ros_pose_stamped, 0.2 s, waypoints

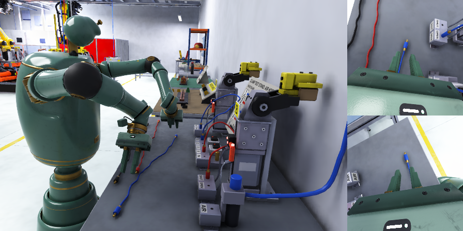R 384 -343 107, -9 -62 -78, -98 20 -4, 25. L 506 194 93, 9 64 -76, 100 -9 4, 25. Base. Camera 559 -1049 494, -4 96 -27, 100 5 3
right_pose: {position: {x: 0.3843, y: -0.3426, z: 0.1073}, orientation: {x: 0.593, y: -0.734, z: 0.224, w: 0.243}}
right_gripper: {position: 0.0246}
left_pose: {position: {x: 0.5059, y: 0.1938, z: 0.0932}, orientation: {x: -0.687, y: -0.639, z: -0.268, w: 0.219}}
left_gripper: {position: 0.0254}
base: {forward: 0.0000, left: 0.0000, turn_left: 0.000}

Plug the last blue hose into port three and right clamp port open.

right_pose: {position: {x: 0.3770, y: -0.3598, z: 0.0796}, orientation: {x: 0.601, y: -0.707, z: 0.245, w: 0.281}}
left_pose: {position: {x: 0.5057, y: 0.1907, z: 0.0742}, orientation: {x: -0.696, y: -0.609, z: -0.285, w: 0.253}}
